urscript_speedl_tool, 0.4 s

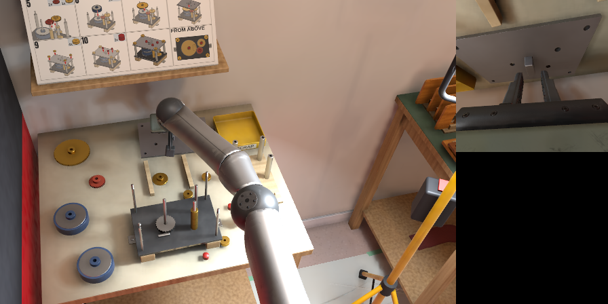R -106 1050 1021, -8 83 55, -99 0 -13, 28. Base. Camera 1100, 5 74 67, 100 -6 0

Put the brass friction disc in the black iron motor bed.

speedl(in_tool([0.090, 0.031, -0.090, 0.60, 0.11, 0.93]), a=5)
rq_move(182)
set_base([0.000, 0.000, 0.000])
